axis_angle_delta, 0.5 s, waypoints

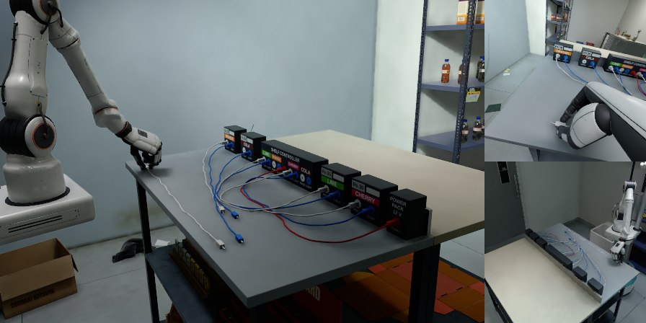R 502 243 21, 10 37 -92, 94 -34 -4, 0, tips 22 52 176, 23 81 178, 9 62 101, -14 57 90, -30 57 81. Base. Camera -145 -1286 492, 56 78 -28, 80 -60 -4

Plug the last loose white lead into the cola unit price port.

position: 0.2 -0.1 2.2; rotation: -0.18 0.46 -0.87 0.5; thumb: 0.0 0.5 -0.1; index: 0.0 -0.4 -0.1; middle: 0.0 0.0 -0.8; ring: 0.0 0.1 -0.8; little: 0.0 0.1 -0.5
